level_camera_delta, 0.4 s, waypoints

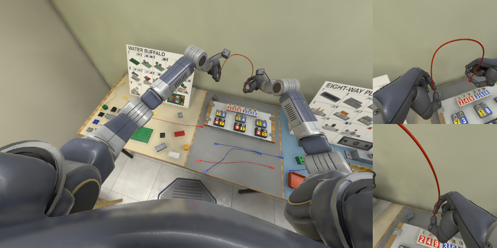R 319 531 528, -45 86 24, 38 -6 92, 0, tips 19 35 107, 21 55 108, 6 45 63, -10 43 56, -22 42 51. L 171 471 541, 46 88 -10, -26 3 -96, 0, tips 19 -34 107, 19 -55 108, 7 -45 65, -10 -42 58, -21 -41 52. Base. Camera 732, 0 87 49, 100 0 0

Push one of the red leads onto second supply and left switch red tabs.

R416387454494487477500t502507496i500492495m500500500r500500500l501500500 L388496456495492483499t500494497i501504498m500500500r500500499l500500500 B500500500
